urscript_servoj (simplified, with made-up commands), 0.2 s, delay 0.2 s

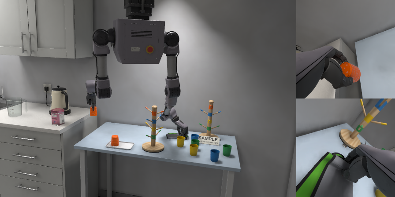R joints -5 6 49 -30 -65 132, 231 -438 819, 0 0 -100, -42 -91 0, 6, tips 16 38 122, 22 60 125, 5 58 124, -12 43 56, -28 40 51. L joints 2 -4 92 1 -63 -8, 477 237 1010, -10 1 -99, -99 12 10, 43, tips 15 -18 124, 23 -76 125, 5 -76 125, -12 -43 56, -28 -40 50. Torso joints 746. Base. Camera -1614 399 1568, 94 -28 -22, -28 -96 3
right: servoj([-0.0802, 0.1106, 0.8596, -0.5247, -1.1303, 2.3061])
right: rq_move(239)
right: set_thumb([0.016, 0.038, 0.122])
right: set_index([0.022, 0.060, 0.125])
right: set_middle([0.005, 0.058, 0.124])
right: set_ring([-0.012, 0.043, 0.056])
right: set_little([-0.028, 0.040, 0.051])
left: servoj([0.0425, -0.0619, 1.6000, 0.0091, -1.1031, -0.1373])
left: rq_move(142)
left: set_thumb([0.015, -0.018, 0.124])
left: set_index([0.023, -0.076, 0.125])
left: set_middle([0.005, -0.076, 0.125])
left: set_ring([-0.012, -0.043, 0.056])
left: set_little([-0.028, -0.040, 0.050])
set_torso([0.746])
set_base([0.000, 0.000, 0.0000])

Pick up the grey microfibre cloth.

right: servoj([-0.0926, 0.1107, 0.8910, -0.5182, -1.1473, 2.2957])
right: rq_move(255)
right: set_thumb([0.017, 0.050, 0.118])
right: set_index([0.021, 0.051, 0.122])
right: set_middle([0.005, 0.051, 0.121])
right: set_ring([-0.012, 0.042, 0.056])
right: set_little([-0.027, 0.040, 0.050])
left: servoj([0.0422, -0.0613, 1.6010, 0.0096, -1.1040, -0.1373])
left: rq_move(182)
left: set_thumb([0.019, -0.047, 0.116])
left: set_index([0.022, -0.060, 0.122])
left: set_middle([0.005, -0.061, 0.121])
left: set_little([-0.027, -0.040, 0.051])
set_base([0.000, 0.000, -0.0001])
